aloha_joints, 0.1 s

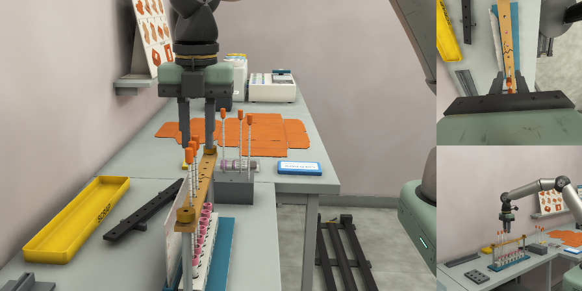R joints -10 27 19 83 -9 71 -60, 549 218 237, 0 0 -100, -100 0 0, 26. Torso joints 533. Camera 451 895 442, 9 -95 -30, -100 -9 0
[-0.173, 0.479, 0.332, 1.456, -0.161, 1.237, -1.045, 0.23, 0.533]

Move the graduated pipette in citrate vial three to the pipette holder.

[-0.187, 0.486, 0.334, 1.443, -0.163, 1.238, -1.028, 0.23, 0.533]
